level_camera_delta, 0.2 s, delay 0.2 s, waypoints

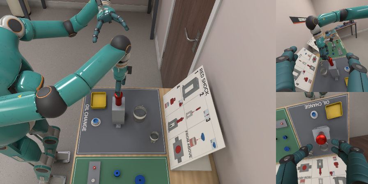R -27 725 592, -1 100 0, 10 0 100, 50, tips 0 -34 146, 12 32 147, -12 32 147. L -79 576 772, 23 13 -96, -89 43 -15, 126, tips 0 75 145, 12 -74 147, -12 -74 147. Base. Camera 972, 6 78 62, 100 -7 0

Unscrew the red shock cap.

R495525495500500500486t500511497i500491498m500491498 L500500500500500500500 B500500500
